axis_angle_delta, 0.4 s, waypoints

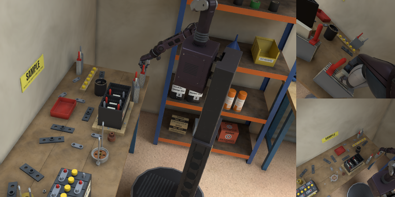R 445 -393 914, 0 -1 -100, 96 29 0, 6, tips 13 30 104, 17 48 105, 4 48 105, -11 48 103, -24 45 92. Base. Camera -167 1325 2011, 24 -77 -59, -91 -39 13

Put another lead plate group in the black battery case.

position: 1.8 1.8 13.8; rotation: 0.00 0.00 1.00 17.9; gripper: 0.0; thumb: 0.4 3.5 -2.1; index: -0.1 -2.2 -1.1; middle: 0.0 -1.1 -0.5; ring: 0.1 -0.8 -0.3; little: 0.0 0.0 0.0
base: 0.0 0.0 0.0
